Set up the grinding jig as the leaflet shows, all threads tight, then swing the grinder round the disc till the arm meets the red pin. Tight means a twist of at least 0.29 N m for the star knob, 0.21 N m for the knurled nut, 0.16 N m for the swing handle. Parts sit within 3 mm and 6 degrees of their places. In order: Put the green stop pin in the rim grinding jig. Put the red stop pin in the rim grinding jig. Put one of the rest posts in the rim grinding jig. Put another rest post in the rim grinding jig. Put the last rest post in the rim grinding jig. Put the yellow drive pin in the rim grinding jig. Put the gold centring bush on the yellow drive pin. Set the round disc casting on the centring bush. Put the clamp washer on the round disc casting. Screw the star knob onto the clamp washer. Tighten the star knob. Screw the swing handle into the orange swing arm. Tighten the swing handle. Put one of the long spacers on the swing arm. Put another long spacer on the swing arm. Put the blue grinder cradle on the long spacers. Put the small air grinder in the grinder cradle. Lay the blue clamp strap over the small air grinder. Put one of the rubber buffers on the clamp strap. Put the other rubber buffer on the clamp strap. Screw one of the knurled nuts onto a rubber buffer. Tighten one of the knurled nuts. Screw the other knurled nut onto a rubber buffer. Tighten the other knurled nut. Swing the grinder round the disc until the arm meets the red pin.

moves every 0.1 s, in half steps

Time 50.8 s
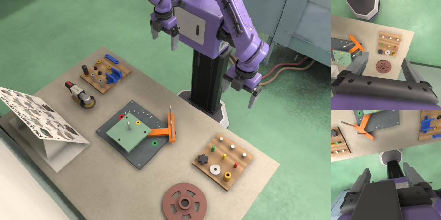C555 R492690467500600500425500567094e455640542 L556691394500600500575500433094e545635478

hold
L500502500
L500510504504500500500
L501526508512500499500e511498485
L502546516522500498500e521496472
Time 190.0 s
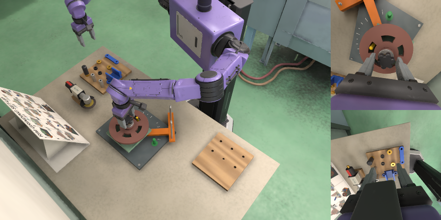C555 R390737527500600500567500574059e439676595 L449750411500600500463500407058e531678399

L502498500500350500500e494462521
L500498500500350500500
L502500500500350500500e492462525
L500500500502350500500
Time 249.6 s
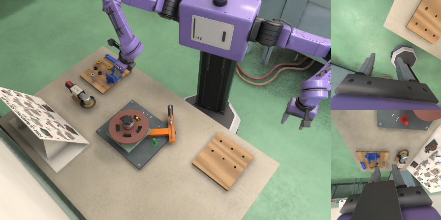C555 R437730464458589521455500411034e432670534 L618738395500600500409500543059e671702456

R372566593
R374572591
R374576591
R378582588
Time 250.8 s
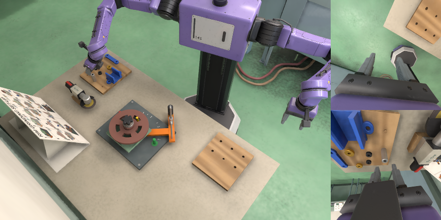C555 R391761498458588521455500411034e428702568 L618738395500600500409500543059e671702456

hold
hold
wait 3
R500522500
R500544500
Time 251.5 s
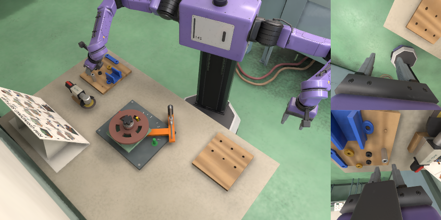C555 R391762498458588521455500411034e428702568 L618738395500600500409500543059e671702456

R500562500
R500562500
R500544500
R500524500
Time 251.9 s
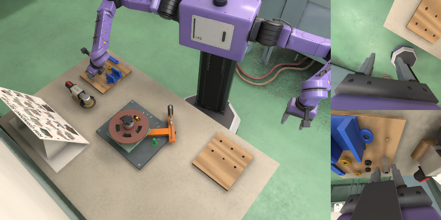C555 R391772498458588522455500411034e427699565 L618738395500600500409500543059e671702456

R500506500
hold
hold
R500500500500500500466
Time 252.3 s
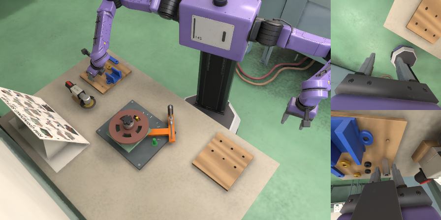C555 R391773498458588521455500411034e427699565 L618738395500600500409500543059e671702456

hold
hold
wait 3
R500492500
R500480500
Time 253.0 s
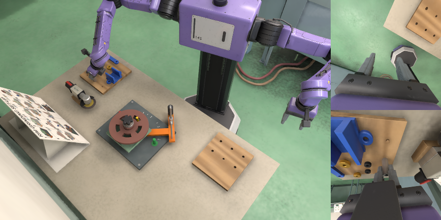C555 R391773498458588521455500411018e427699565 L618738395500600500409500543059e671702456

R507466493
R522458480500498500500
R546452459500496500500
R572446437500494500500
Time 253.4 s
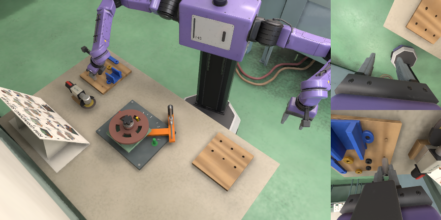C555 R394766495458588521456500410018e427697564 L618737395500600500409500543059e671702456

R595442418500494500500
R609440405500494500500
R617442398500492498500
R620444396500492498500
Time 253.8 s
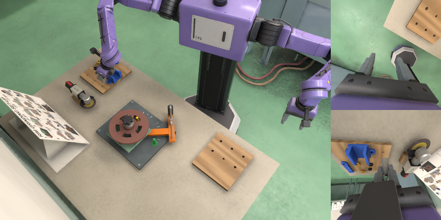C555 R411757480456588520459500409018e426684549 L618738395500600500409500543059e671702456

R620446396500492498500
R620448396500492498500
R620450396498492498500
R622450394498490498500
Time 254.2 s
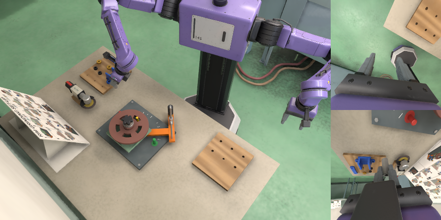C555 R431748463456588518463500407018e431674529 L618738395500600500409500543059e671702456

R622450394498490498500
R622450394500492498500
R622452394500492498500
R622452394498492498500
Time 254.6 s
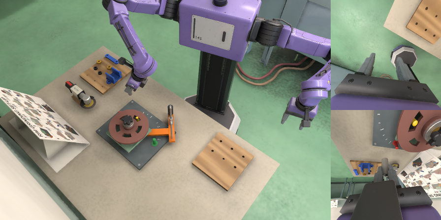C555 R451739445455588516468501405018e442668510 L618738395500600500409500543059e671702456

R622454394498490500500
R622454394498490500500
R622456394
R622458392498492498500
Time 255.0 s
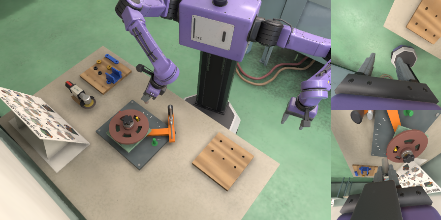C555 R472732427454588514472501404018e459666493 L618738395500600500409500543059e671702456

R622462392498492498500
R618464394498490498500
R607470405498492500500
R589480421498492500500
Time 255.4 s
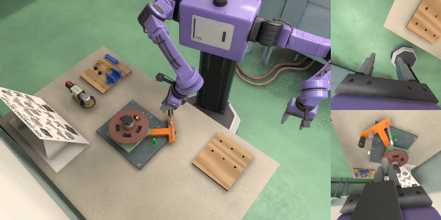C555 R492726410455588512477501403018e483671480 L618738394500600500409500543059e671702456

R563490444
R537500464
R516502482498498500500
hold
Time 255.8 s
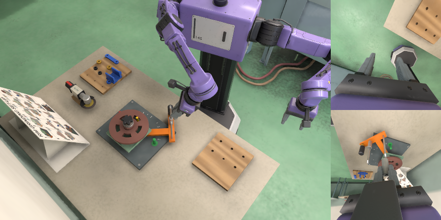C555 R500725402454588510479501402018e498678476 L618738394500600500409500543059e671702456

hold
hold
R500500500
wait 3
R486508501
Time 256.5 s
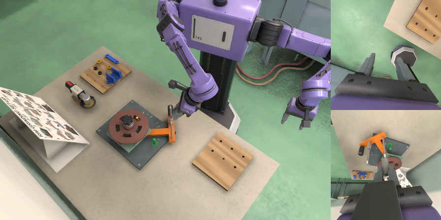C555 R501725402454588510479500402018e498678476 L618738395500600500409500543059e671702456

R476518504
R470530505
R474536505
R482532504
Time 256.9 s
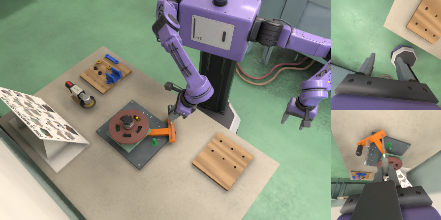C555 R497729402454588510479500402018e493678476 L618738395500600500409500543059e671702456

R492526503
R500528502
R500538500
R500556500
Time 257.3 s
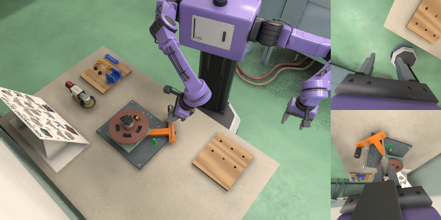C555 R496734403454588510479500402018e491680475 L618738395500600500409500543059e671702456

R498568500
R500578500
R500578500
R500578500
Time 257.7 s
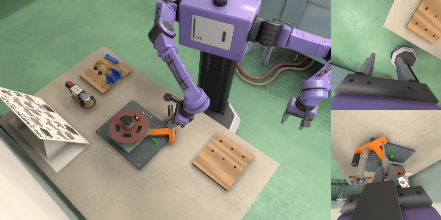C555 R496745403454588510479500402018e489686474 L618738395500600500409500543059e671702456

R500578500
R500580500
R500578500
R500568500
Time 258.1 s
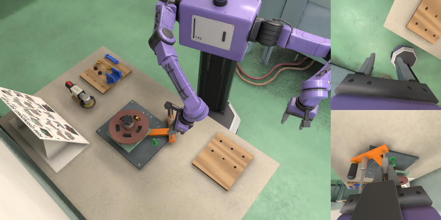C555 R496760403454588510479500402018e489693472 L618738395500600500409500543059e671702456

R500556500
R500538500
R500524500
R500512500
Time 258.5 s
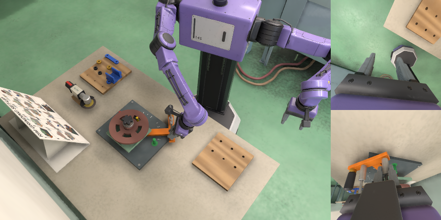C555 R496768402454588510479500402018e490698472 L618738395500600500409500543059e671702456

hold
hold
R500502500500500500540
R500502500500500500540
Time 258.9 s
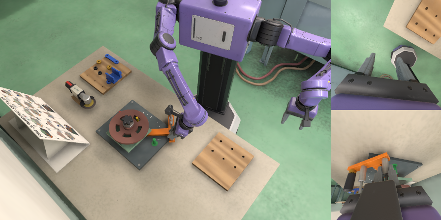C555 R496768402454588510479500402020e490698472 L618738395500600500409500543059e671702456

R500502500500500500540
R500500500500500500523
hold
hold
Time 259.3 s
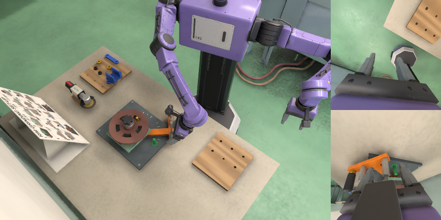C555 R496769402454588510479500402074e490698472 L618738395500600500409500543059e671702456

R500496500
R500478500
R500452500
R498414502
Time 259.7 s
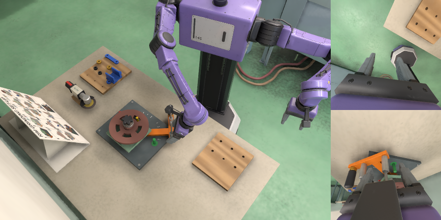C555 R496764402454588510479500402074e490697472 L618738394500600500409500543059e671702456

R496386504500498498500
R489360511500496498500
R482350520500494498500
R469348535500490496500
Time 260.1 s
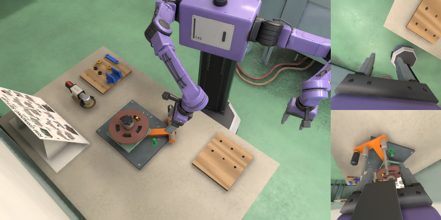C555 R494741404455589508482500402074e486683475 L618738394500600500409500543059e671702456

R457356550499484492500
R437374570499476490500
R422396586501470486500
R408428603502466484500
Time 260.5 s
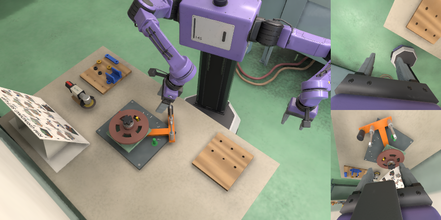C555 R484721416459591501496499400074e470666487 L618738395500600500409500543059e671702456

R400458612502462482500
R395488619502460482500
R395510621504460482500
R397528621506460483500
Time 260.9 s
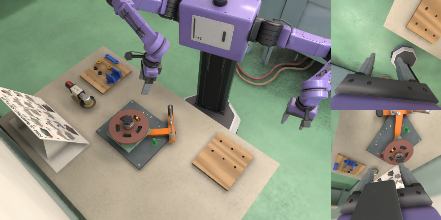C555 R466718435470595493519499402074e446663510 L618738395500600500409500543059e671702456

R399542618506462483500
R401556616508462483500
R401562616508462483500
R403570616509462485500
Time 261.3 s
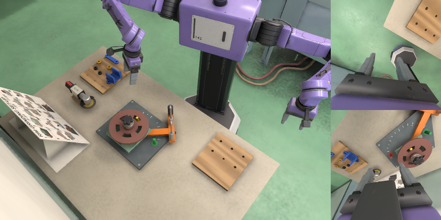C555 R452725452480597491538499408074e431672535 L618738395500600500409500543059e671702456

R405576614509462487500
R408582611511464487500
R408586609511464487500
R410590607511466487500
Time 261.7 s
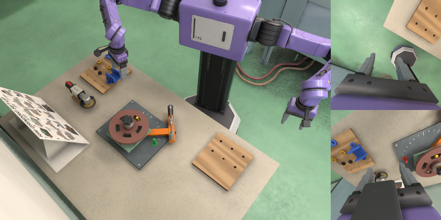C555 R434740473491599492559499419074e426689558 L618738395500600500409500543059e671702456

R412594605511466489500
R416598603513466491500
R421596596513468491500
R434588581511474493500
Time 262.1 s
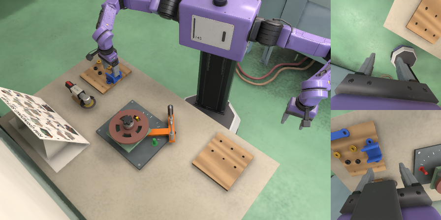C555 R420755490498600497574499432074e430707573 L618737395500600500409500543059e671702456

R450572561508482495500
R468552539506488499500
R482534522504494500500
hold
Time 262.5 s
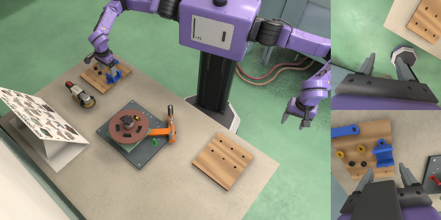C555 R415764496500600499578500438074e433713578 L618738395500600500409500543059e671702456

hold
R500502502
hold
hold
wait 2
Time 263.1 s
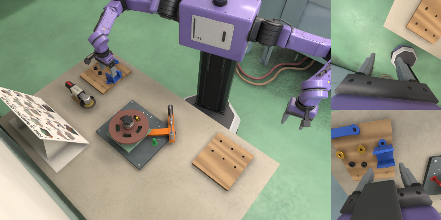C555 R415764497500600500578500438074e433713579 L618738395500600500409500543059e671702456

R500512500
R500528502
R500546502
R500554502
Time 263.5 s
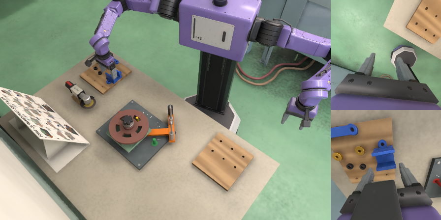C555 R415769497500600500578500438074e433714579 L618738395500600500409500543059e671702456

R500554500
R500544500
R500528500
hold
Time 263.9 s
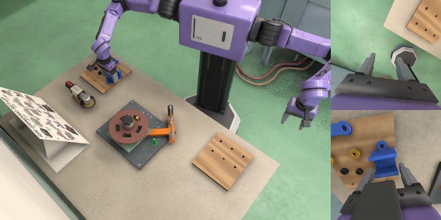C555 R415776497500600500578500438074e433714579 L618738395500600500409500543059e671702456

R500504500
hold
hold
R500500500500502500460
R500500500500502500460
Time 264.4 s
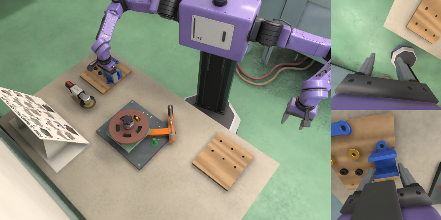C555 R415777497500600500578500437060e433714579 L618738395500600500409500543059e671702456

R500500500500500500460
R500500500500500500490
R500500500500500500490
R500500500500500500490
R502492498
R505478493500498500500
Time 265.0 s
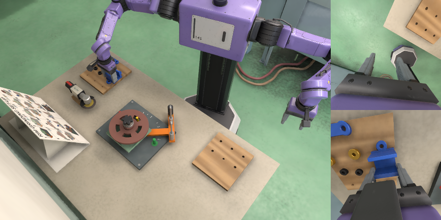C555 R415776497500600500578500437060e433714578 L618738395500600500409500543059e671702456

R520462478500494500500
R540448458500490500500
R564438433500484500500
R582430414500480500500
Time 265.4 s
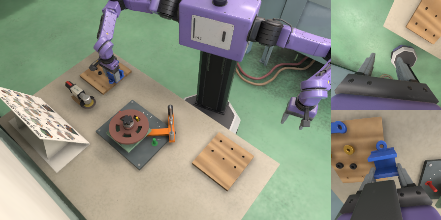C555 R422768489500600500582500442060e430709574 L618737395500600500409500543059e671702456

R595428402500476500500
R600428396500476500500
R604432393500474498500
R606434391498474498500
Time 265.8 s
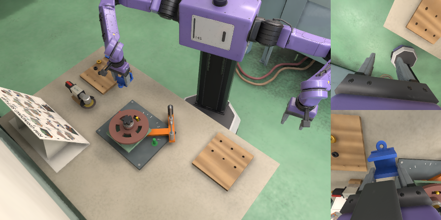C555 R438756472499600501589501454060e426689556 L618738395500600500409500543059e671702456

R606436391498474498500e514422372
R606436391498474498500
R608438391498474498500
R608438389498474498500
